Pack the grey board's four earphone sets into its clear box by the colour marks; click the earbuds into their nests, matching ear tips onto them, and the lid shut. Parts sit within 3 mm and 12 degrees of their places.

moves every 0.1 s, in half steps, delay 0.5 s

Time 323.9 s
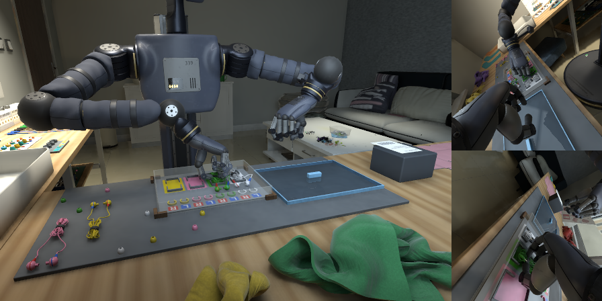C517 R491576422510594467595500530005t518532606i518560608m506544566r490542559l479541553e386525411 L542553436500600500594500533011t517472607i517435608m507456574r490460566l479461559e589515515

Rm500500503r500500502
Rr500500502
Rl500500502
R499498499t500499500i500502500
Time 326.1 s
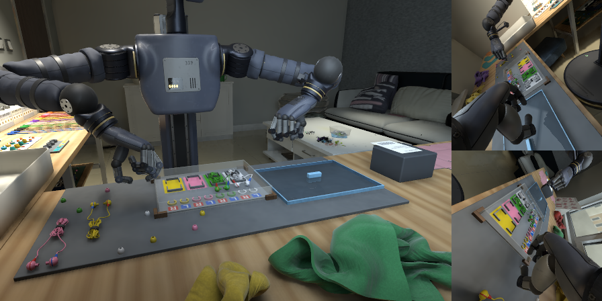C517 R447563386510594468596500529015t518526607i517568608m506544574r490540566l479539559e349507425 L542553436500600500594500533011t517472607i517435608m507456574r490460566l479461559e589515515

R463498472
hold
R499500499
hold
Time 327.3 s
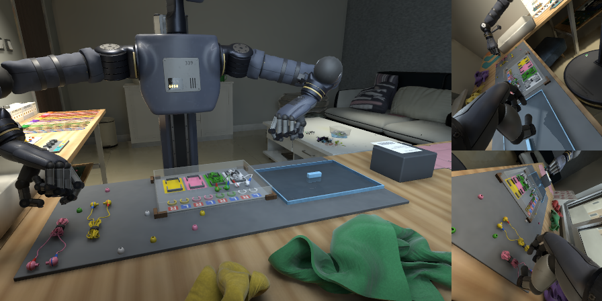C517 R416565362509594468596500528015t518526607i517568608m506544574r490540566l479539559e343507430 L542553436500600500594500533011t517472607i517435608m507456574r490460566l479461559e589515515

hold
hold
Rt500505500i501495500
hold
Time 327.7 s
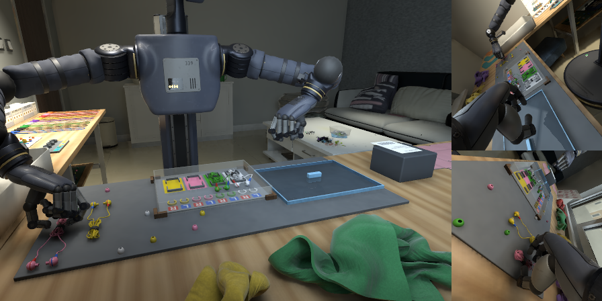C517 R416576362510594468596500529015t518526607i517568608m506544574r490540566l479539559e345511430 L542553436500600500594500533011t517472607i517435608m507456574r490460566l479461559e589515514

hold
Ri500495500
Rt500501500
Rt500502500i500495501
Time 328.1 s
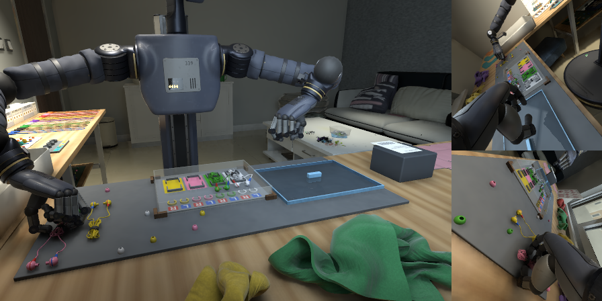C517 R416577362510594468596500529015t518526607i517567608m506544574r490540566l479539559e345512430 L542553436500600500594500533011t517472607i517435608m507456574r490460566l479461559e589515514

Rt500503499i501495500
Rt500504500i501495500
Rt500500499i500499499
Rt500502498i500497498m500500499r500500499l500500499
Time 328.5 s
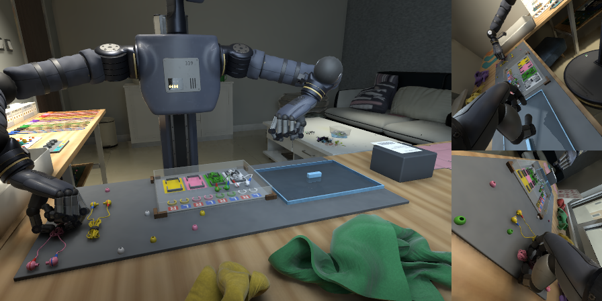C517 R417577362510594468596500529007t518531607i518563608m506544574r490540566l479539559e345512429 L542553436500600500594500533011t517472607i517435608m507456574r490460566l479461559e589515515

Rt501504497i501495497m500500497r500500497l500500497
R500502500t501505497
Rt500506498i501494498m500500497r500500497l501500497
Rt500505499m500500497r500500497l501501498
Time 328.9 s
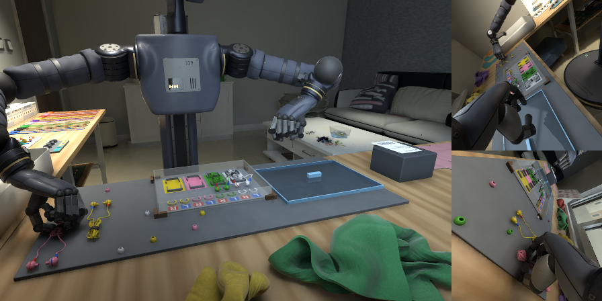C517 R417577363510594468596500529003t518533607i518559608m506544574r490540566l479539559e345512430 L542553436500600500594500533011t517472607i517435608m507456574r490460566l479461559e589515515

Rt501505498m500500497r500500497l501501498
Ri501494497m500500497r500500497l500500498
Rm500500497r500500497l500500498
R500500500m500500497l500500498
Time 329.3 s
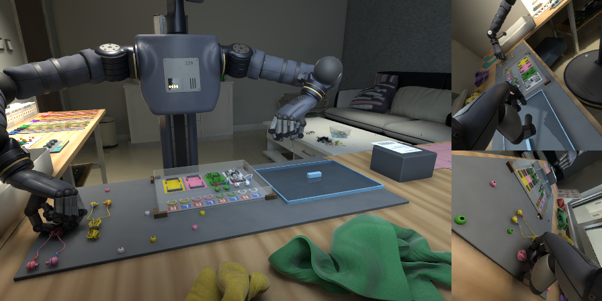C517 R416577362510594468596500529002t518534606i519558607m507544571r490540564l479539557e345512430 L542553436500600500594500533011t517472607i517435608m507456574r490460566l479461559e589515514

R500498500m500500497r500501497l500501498
R500494500
R500490500t500503498i501496498m500501498l500501499
R500488500t499501499i500498499m500501500r499502500l500501500
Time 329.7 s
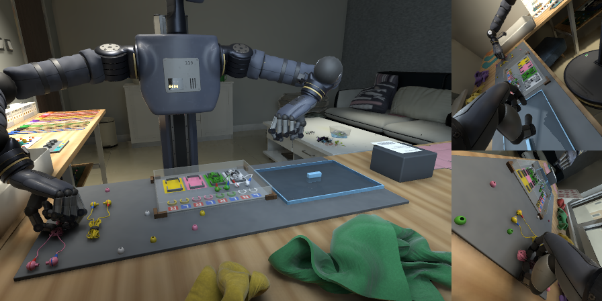C517 R416577362510594468596500529002t518534606i518558608m507544567r490540560l479540554e345512430 L542553436500600500594500533011t517472607i517435608m507456574r490460566l479461559e589515514

R500486500m500500501l500500501
R501474496m500500502r499501502l500500502
R504458490t500501499m500500502
R509444476
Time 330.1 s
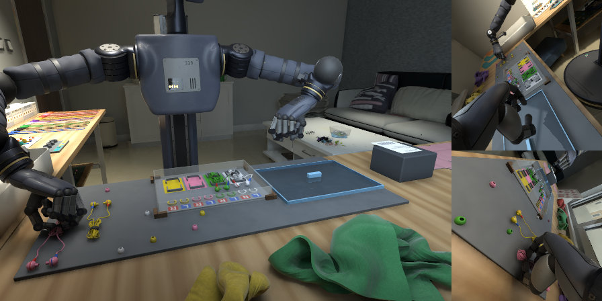C517 R416577362510594468596500529002t518534606i518558608m507544564r491541557l479541552e345512430 L542553436500600500594500533011t517472607i517435608m507456574r490460566l479461559e589515514

R514432461e523480475
R522424452e531476469
R531422455e537476466
R545436487e527478473
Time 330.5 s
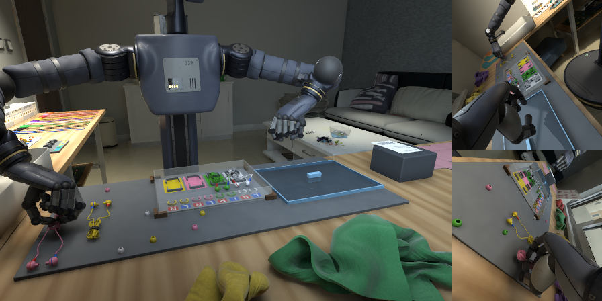C517 R416572362510594468596500529003t518534606i518558608m507544565r490542558l478541553e345511430 L542553436500600500594500533011t517472607i517435608m507456574r490460566l479461559e589515514

R564458534
R576478570
R578484583
R580490585
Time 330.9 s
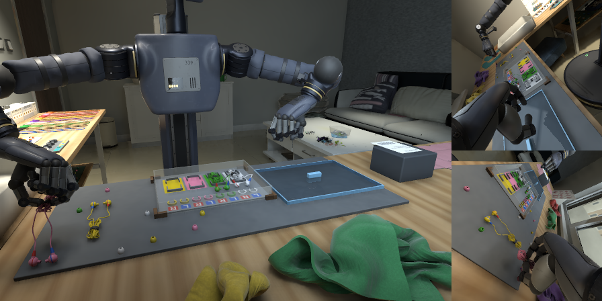C517 R420557354510594468596500529003t518534606i518558608m507544566r490542559l478541553e349507425 L542553436500600500594500533011t517472607i517435608m507456574r490460566l479461559e589515515

R580492585
R580494585e518490487
R580494585e525490482
R580498584e532490477
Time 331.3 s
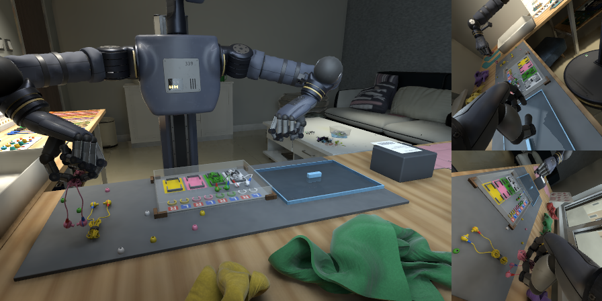C517 R434549362509594468596500529003t518534606i518558608m507544566r490542559l478541553e352503422 L542553436500600500594500533011t517472607i517435608m507456574r490460566l479461559e589516514

R580502584
R577502582
R574504579
R562504565
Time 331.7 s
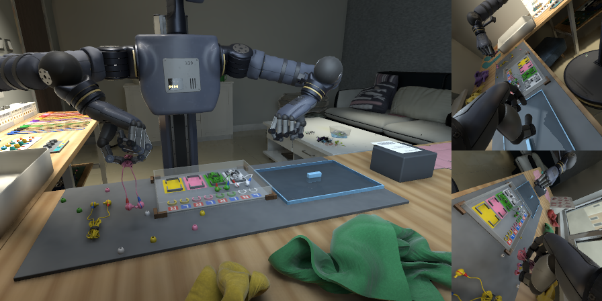C517 R451547380509594467596501529003t518534606i518558608m507544566r490542559l478541553e353502421 L542553436500600500594500533011t517472607i517435608m507456574r490460566l479461559e589515514

R544504546
R528506531
R521508525
R518514519
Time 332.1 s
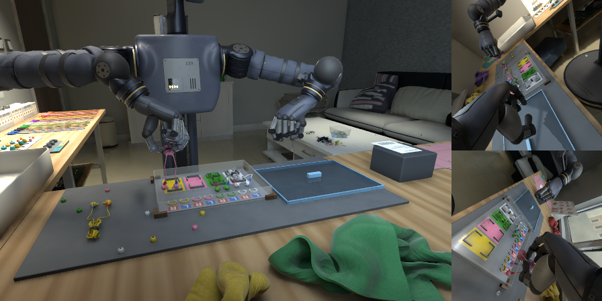C517 R468548398509594468596501529003t518534606i518558608m507544566r490542559l478541553e362501416 L542553436500600500594500533011t517472607i517435608m507456574r490460566l479461559e589515514

R512522514500498500500
R507530510
R502534504
R499542504
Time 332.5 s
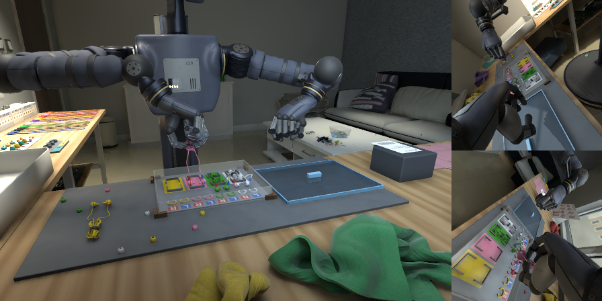C517 R477549407510594468596500529003t518534606i518558608m507544566r490542559l478541553e370502411 L542553436500600500594500533011t517472607i517435608m507456574r490460566l479461559e589515514

R496548507e499522504
R496552513t500501500i501496498m500500501l501499501e499522504
R494550519
R491550524
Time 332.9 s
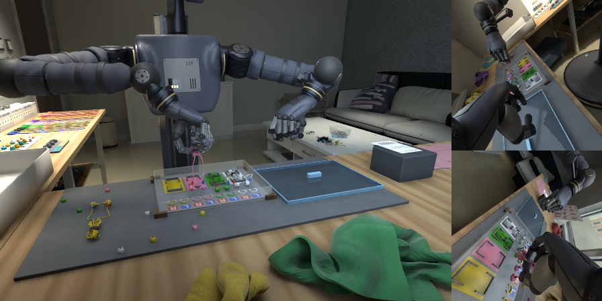C517 R480554410510594468595500530003t518534606i518558608m507544566r490542559l478541553e373504410 L542553436500600500594500533011t517472607i517435608m507456574r490460566l479461559e589515514

R493546526
R494540521
R495532514
R497522506
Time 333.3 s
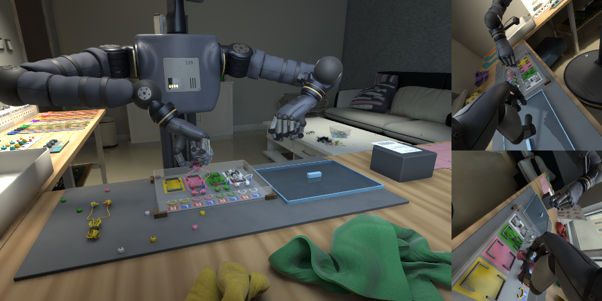C517 R479565412510594468595500530003t518533606i518558608m507544566r490542559l478541554e373509411 L542553436500600500594500533011t517472607i517435608m507456574r490460566l479461559e589515515

R499510501
hold
hold
hold
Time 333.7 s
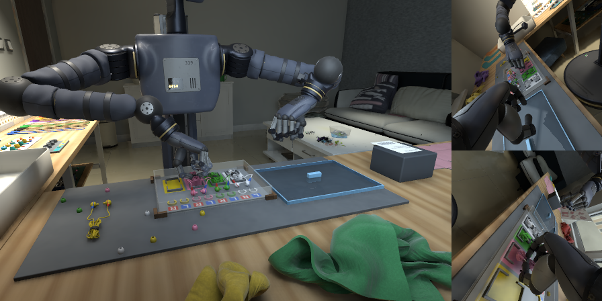C517 R478574417510594468595500530003t518533607i519558607m507544567r490542559l479540554e373516413 L542553436500600500594500533011t517472607i517435608m507456574r490460566l479461559e589515515

hold
hold
Ri500498499
Rt500501500i500499500
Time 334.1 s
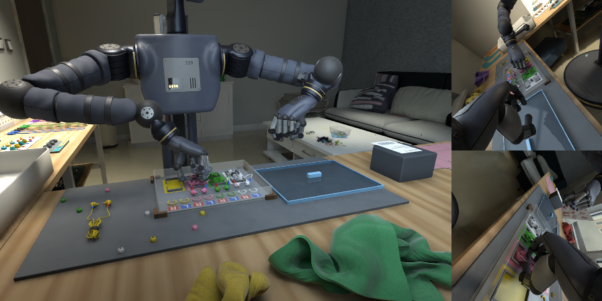C517 R477576417510594468595500530003t518533607i519558607m507544567r490542559l479540554e372517413 L542553436500600500594500533011t517472607i517435608m507456574r490460566l479461559e589515515

Rt500499500i500501500
Rt500497500i500502500
Rt500496501i500503499
Rt500495500i500504499
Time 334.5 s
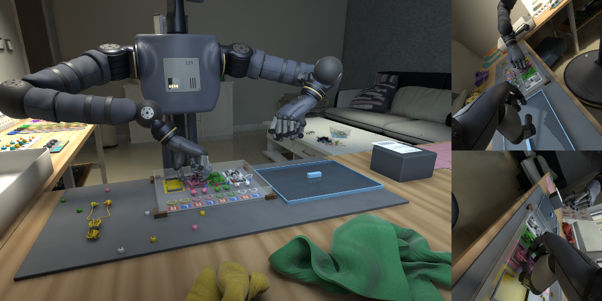C517 R477576417510594468595500530003t518533607i519558607m507544567r490542559l479540554e372517413 L542553436500600500594500533011t517472607i517435608m507456574r490460566l479461559e589515515

Rt500497499i499506500m500499503r500499503l500500502
Rm500499505r500498503l500498503
Rm500500505r500498504
Rm500500504r500499503l501499503
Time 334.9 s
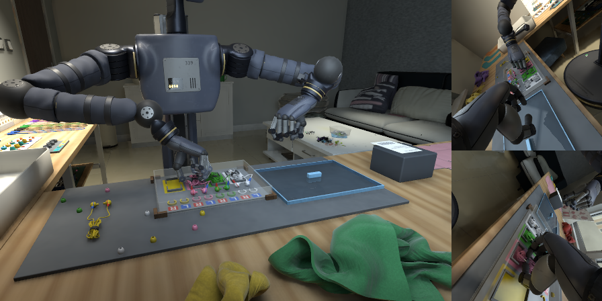C517 R477576417510594468595500530006t518531607i519559608m507544567r490542559l479540554e372517413 L542553436500600500594500533011t517472607i517435608m507456574r490460566l479461559e589515515

hold
R500500500m500500502r500500502
Rr500500502l500501501
R500496500t499499500i499502500
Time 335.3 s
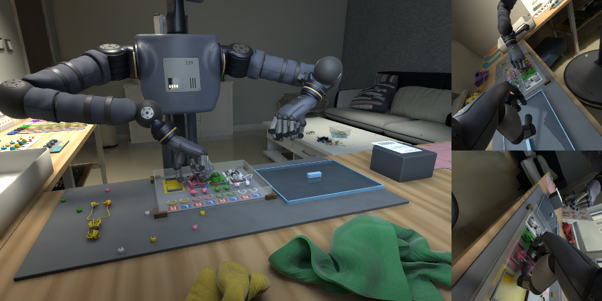C517 R477576417510594468595500530012t518527606i518565607m507543570r490540562l478539556e372517413 L542553436500600500594500533011t517472607i517435608m507456574r490460566l479461559e589515515

R500476500l500500501
R497454497
R489444485503500500500
R475446466504500501500
R449466431506502503500
R427488405510502504500
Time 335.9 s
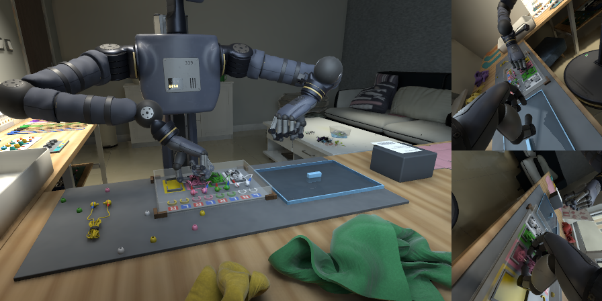C517 R477576417510594468595500530013t518527606i517566607m507544574r490540566l479539559e372517413 L542553436500600500594500533011t517472607i517435608m507456574r490460566l479461559e589515515

R416498390513502504500
R415498386511500502500
R415498386511500502500
R415498389512500505500e488496508
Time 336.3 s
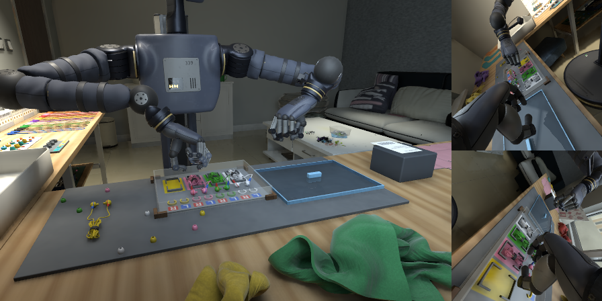C517 R475565413510595469595500530015t517526606i517568608m507544574r490540566l478539560e369510413 L542553436500600500594500533011t517472607i517435608m507456574r490460566l479461559e589515515

R416498390512500505500e501494499
R422498396510500504500
R439500416509500502500
R457500441
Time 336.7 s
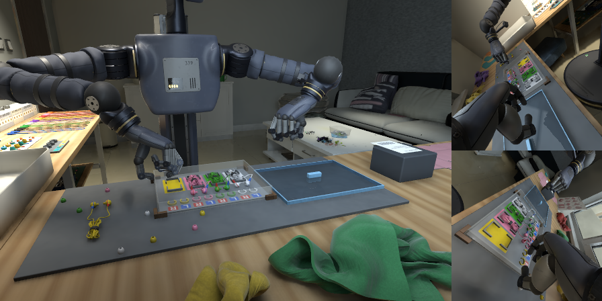C517 R458563391507597476596500529015t517526606i517568608m507544574r490540566l478539560e358506418 L541553436500600500594500533011t517472607i517435608m507456574r490460566l479461559e589515515

R477498468501502501500
hold
R500500500499500501500
hold
